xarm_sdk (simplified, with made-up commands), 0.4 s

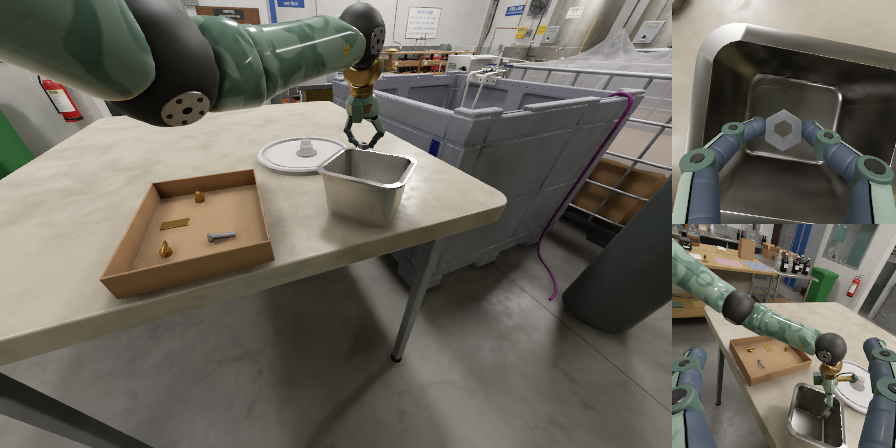R 398 -53 424, -18 98 -9, 93 20 32, 83, tips 0 -49 96, 0 49 97. L 550 182 139, 36 3 -93, 8 -100 0, 18, tips 0 14 96, 0 -14 97. Camera 110 37 293, 72 34 -61, 42 -91 0
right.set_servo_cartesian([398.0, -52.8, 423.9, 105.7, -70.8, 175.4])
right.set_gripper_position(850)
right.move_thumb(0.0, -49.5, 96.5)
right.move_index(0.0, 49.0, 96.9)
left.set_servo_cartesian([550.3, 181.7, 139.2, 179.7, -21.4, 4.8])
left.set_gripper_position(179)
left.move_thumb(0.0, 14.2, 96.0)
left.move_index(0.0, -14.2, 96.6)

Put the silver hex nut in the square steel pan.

right.set_servo_cartesian([398.1, -53.0, 423.8, 105.7, -70.8, 175.4])
left.set_servo_cartesian([554.1, 181.7, 78.4, 179.4, -22.9, 5.9])
left.set_gripper_position(32)
left.move_thumb(0.0, 6.7, 93.5)
left.move_index(0.0, -3.9, 93.0)
